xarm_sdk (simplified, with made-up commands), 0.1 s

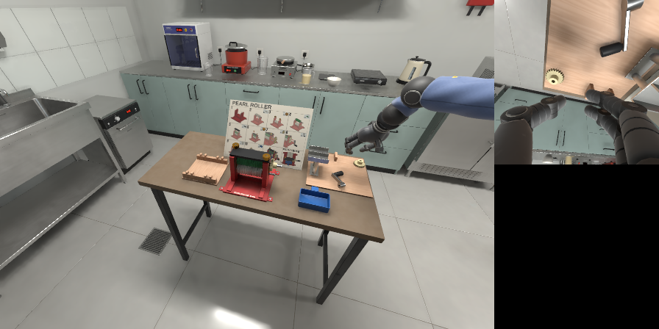R 912 -482 127, 48 1 -88, 1 100 1, 33, tips 0 -30 176, 15 25 178, -15 25 178. Base. Head 2 39. Camera 142 -5 650, 77 3 -63, 4 -100 -1
arm.set_servo_cartesian([911.5, -482.4, 127.1, 179.1, 28.5, 179.1])
arm.set_gripper_position(184)
arm.move_thumb(0.0, -30.1, 176.1)
arm.move_index(15.2, 25.2, 177.5)
arm.move_middle(-15.2, 25.3, 177.5)
base.move(0.0, 0.0, 0.0)
head.move(2.1, 39.0)

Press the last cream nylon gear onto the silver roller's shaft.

arm.set_servo_cartesian([919.4, -500.6, 121.0, 179.8, 23.0, 165.6])
arm.set_gripper_position(85)
arm.move_thumb(0.0, -22.3, 174.0)
arm.move_index(15.2, 19.8, 175.6)
arm.move_middle(-15.2, 19.9, 175.6)
